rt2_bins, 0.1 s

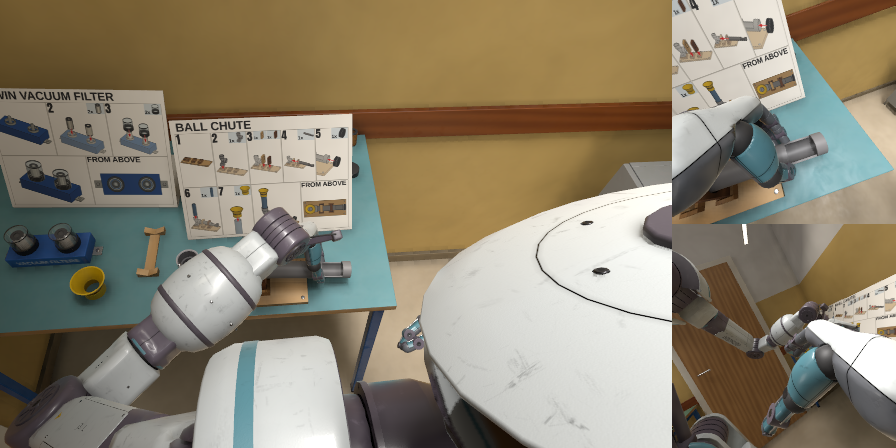R 187 -75 1005, -52 79 -32, 70 61 38, 119, tips 21 -14 152, 30 130 154, 6 130 154. L 502 99 861, -24 -27 -93, -97 0 25, 32, tips 22 -28 153, 30 -82 154, 6 -81 154. Base. Camera -41 171 1803, 57 -11 -81, -12 -99 5

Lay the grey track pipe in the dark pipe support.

0 128 128 128 128 128 128 0 128 128 128 128 128 128 128 128 128 128 130 128 128 128 128 216 128 128 128 128 128 128 128 128 128 128 128 128
